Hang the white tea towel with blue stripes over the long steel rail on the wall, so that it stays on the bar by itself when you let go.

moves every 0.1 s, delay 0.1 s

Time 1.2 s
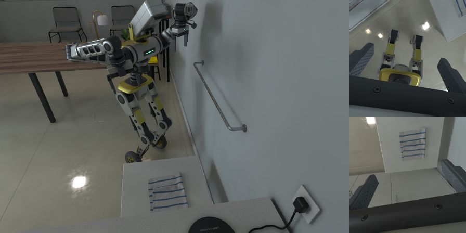C538 R440629469518598499595482525110e372598507 L507613571500600500440500420110e526572639

R478558455508541494500
R481566460509540496500
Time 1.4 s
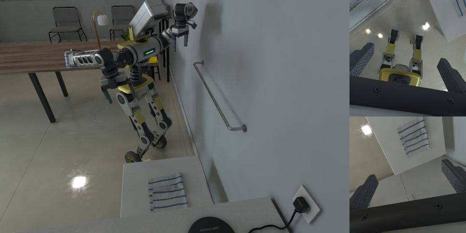C538 R434639459524597498597476495110e369606506 L507613571500600500440500420110e526572639

R486573466509539498500e501544490
R492579472509537500500
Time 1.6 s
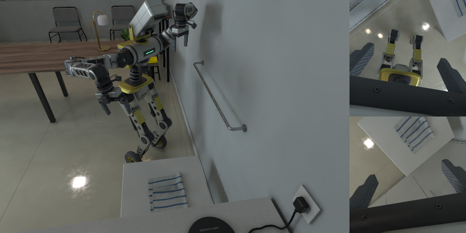C538 R430653450527596497590474465110e368615504 L507613571500600500440500420110e526572639

R500582479509534502500e512544490
R505583487508532504500e517543491
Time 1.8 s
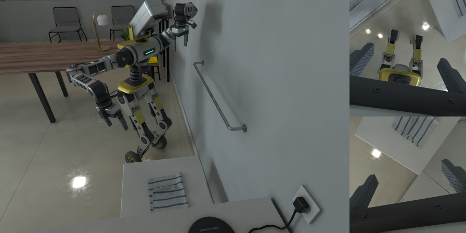C538 R428670444526596497577477440110e369625502 L507613571500600500440500420110e526572639

R514579493506528505500e522540492
R519574498505525506500e526536493
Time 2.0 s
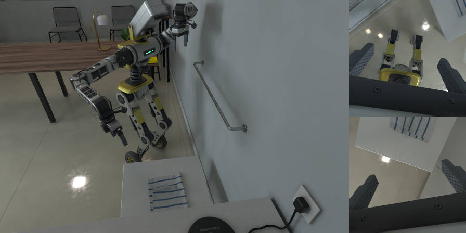C538 R429688441523597498561484422110e373634500 L507613571500600500440500420110e526572639

R525566501502521506500e530533493
R528559504500518506500e530527495
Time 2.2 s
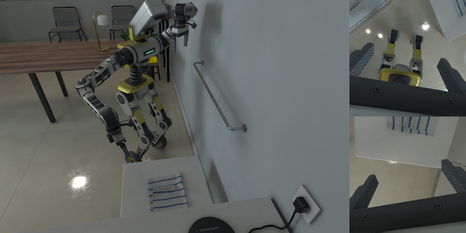C538 R433704440519598498546490412110e378642498 L507613571500600500440500420110e526572639

R530551505498515506500e532522495
R530541505497512505500e531517496
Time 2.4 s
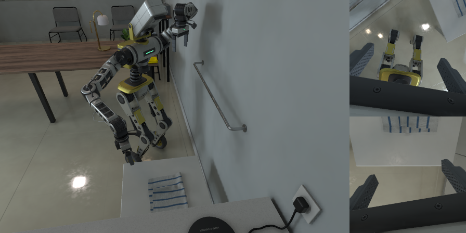C538 R439717441514599497534492406110e385649497 L507613571500600500440500420110e526572639

R529533505496509504500e529514497
R527526504495507504500e526511499
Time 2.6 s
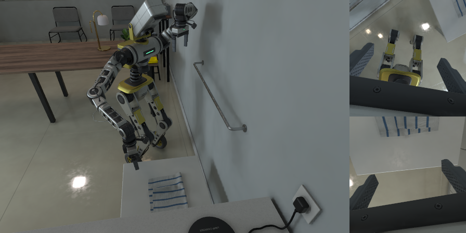C538 R445726442509599494525492404110e392653496 L507613571500600500440500420110e526572639

R525519503494505503500e523508499
R521514501495504502500e519505500
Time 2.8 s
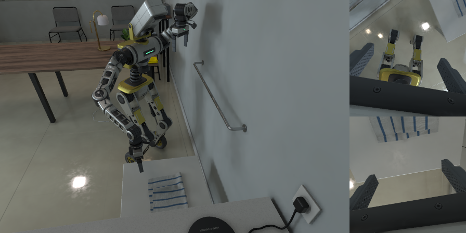C538 R451732443506599490520489403110e398655495 L507613571500600500440500420110e526572639

R516510501496503501500e514503500
R511506500497502501500
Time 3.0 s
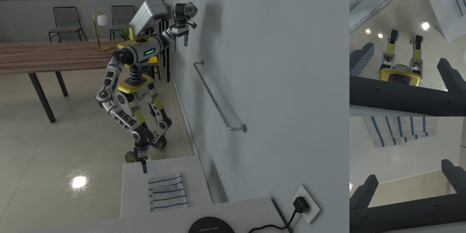C538 R456735443504599486517486403110e402656495 L507613571500600500440500420110e526572639

R507502500
R502501500499500500500
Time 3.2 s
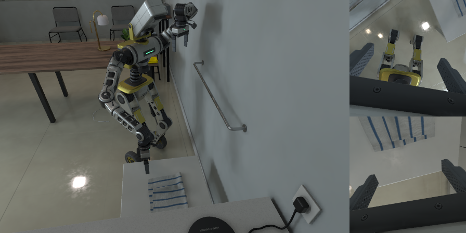C538 R459737443503599484516483403110e405657495 L507613571500600500440500420110e526572639

hold
hold
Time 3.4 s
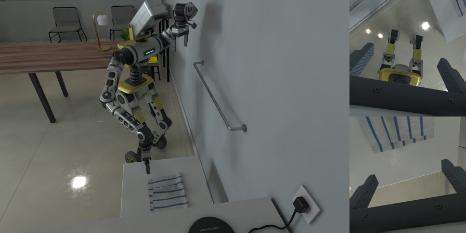C538 R459737443503598483516483403110e405657495 L507613571500600500440500420110e526572639

hold
hold
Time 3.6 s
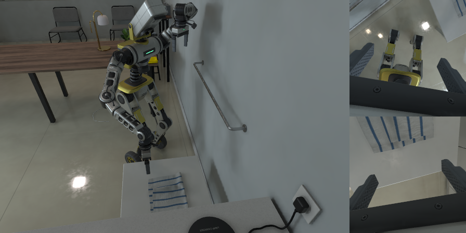C538 R459737443503598483516482403110e405657495 L507613571500600500440500420110e526572639

R500503500e500503500 L500504500e500503500
R500509500e501508500 L500509500e500509500
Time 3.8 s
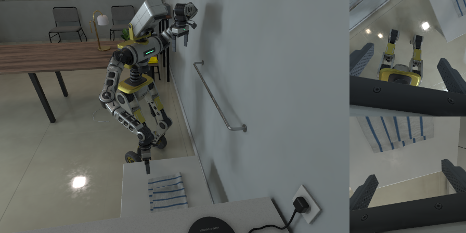C538 R459737443503598483516483403110e405657495 L507613571500600500440500420110e526572639

R500516500e500515500 L500515500e500516500
R501521500e501520500 L500520500e500520500
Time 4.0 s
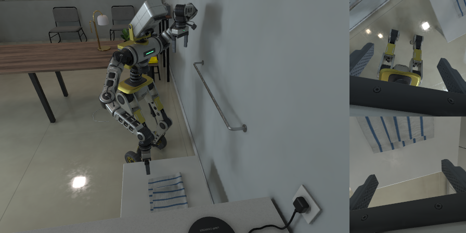C538 R459739443503598483516483403110e405659495 L507615571500600500440500420110e526573639

R500525500e502523501 L500525500e501523500
R500526500e502523501 L500526500e502523500
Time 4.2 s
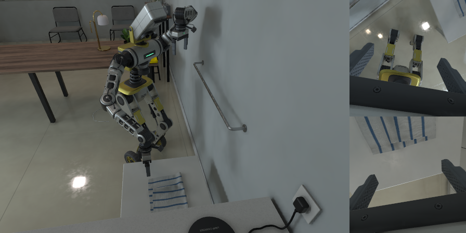C538 R459743443503598483516483403110e406663495 L507619571500600500440500420110e526578639

R500523500e501522500 L500524500e501522500
R500520500e500521500 L500521500e500521500
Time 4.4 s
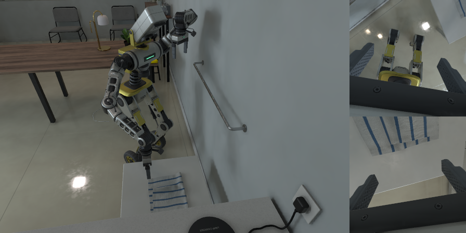C538 R459749443503598483516483403110e406668495 L507625571500600500440500420110e526583639

R500520500e500521500 L500520500e500521500
R500521500e500521500 L500521500e500521500
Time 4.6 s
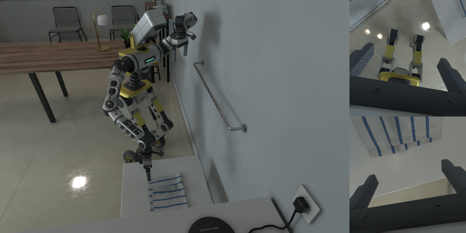C538 R459754443503598483516483403110e406673495 L507629571500600500440500420110e526587639

R500521500e500521500 L500521500e500521500
R500519500e499520500 L500519500e499520500
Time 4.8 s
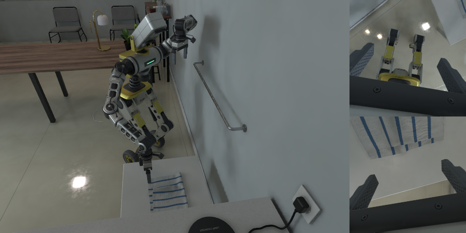C538 R459758443503598483516483403110e406677495 L507634571500600500440500420110e526592639

R500519500e499520500 L500519500e499520500
R500521500e500521500 L500521500e500521500
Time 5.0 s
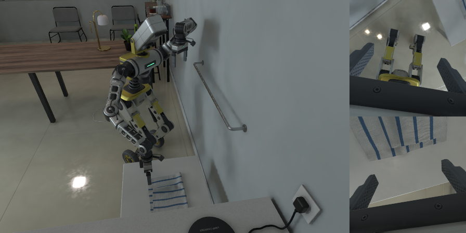C538 R459763443503598483516483403110e406682495 L507638571500600500440500420110e526596639

R500521500e500521500 L500521500e500521500
R500521500e500520500 L500520500e500521500
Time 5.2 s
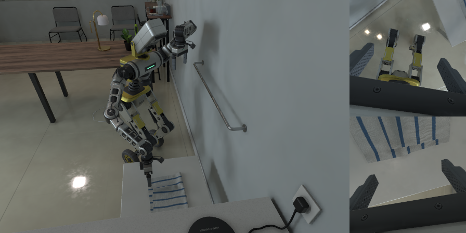C538 R459767443503598483516483403110e406686495 L507643571500600500440500420110e526601639

R500520500e500520500 L500520500e500521500
R500521500e500521500 L500521500e500521500
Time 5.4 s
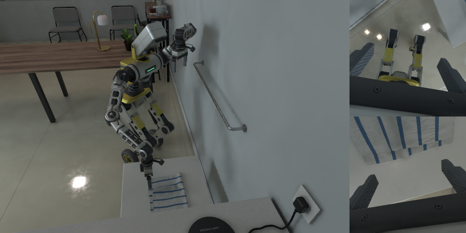C538 R459772443503598483516483403110e406691495 L507647571500600500440500420110e526605639

R500519500e499520500 L500520500e499520500
R500514500e497518499 L500515500e498519500
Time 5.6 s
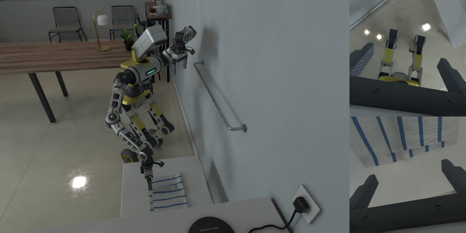C538 R459776443503598483516483403110e406695495 L507652571500600500440500420110e526610639

R500507500e498511499 L500508500e498512500
L500502500
